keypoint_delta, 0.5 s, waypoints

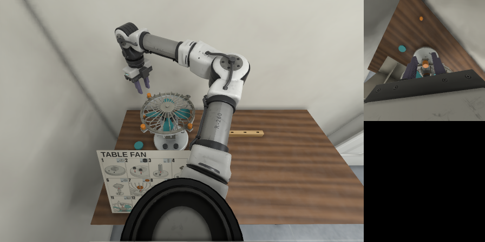R -175 424 529, 2 100 1, 59 -2 81, 36. Base. Head 0 52. Camera 701, 0 78 62, 100 0 0

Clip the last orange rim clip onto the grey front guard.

R450582525561499506500492527 B500500500 E499499
